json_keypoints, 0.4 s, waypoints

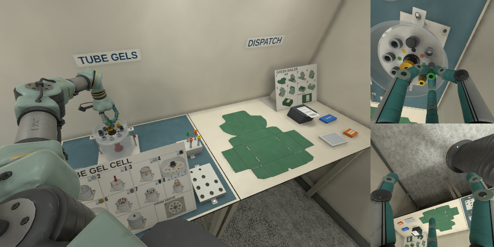R 308 -459 1346, 0 0 -100, 0 100 0, 142, tips 0 -82 147, 71 41 147, -71 41 147. L 405 715 1035, 0 0 -100, -12 99 0, 12, tips 0 12 146, 13 -7 146, -12 -8 146. Base. Head 33 40. Camera 96 47 1549, 64 41 -65, 54 -84 0
{"right": {"points": [308.3, -459.3, 1465.6, 308.1, -540.3, 1345.6, 308.2, -378.2, 1345.7], "thumb": [0.0, -81.8, 146.7], "index": [70.7, 40.8, 146.7], "middle": [-70.7, 40.8, 146.7]}, "left": {"points": [405.3, 715.2, 1155.0, 403.2, 730.7, 1035.0, 406.9, 699.3, 1035.0], "thumb": [0.0, 12.0, 146.0], "index": [13.2, -7.1, 146.3], "middle": [-12.3, -7.7, 146.2]}, "base": [0.0, 0.0, 0.000], "head": [0.572, 0.700]}

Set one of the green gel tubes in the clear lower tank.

{"right": {"points": [308.0, -459.8, 1465.5, 307.8, -540.8, 1345.4, 308.0, -378.7, 1345.5]}, "left": {"points": [405.1, 714.0, 1151.1, 403.5, 724.9, 1031.1, 405.8, 704.7, 1031.0], "thumb": [0.0, 2.1, 140.7], "index": [-0.4, -1.4, 139.3], "middle": [1.0, 0.9, 138.4]}, "base": [0.6, -0.5, 0.000]}
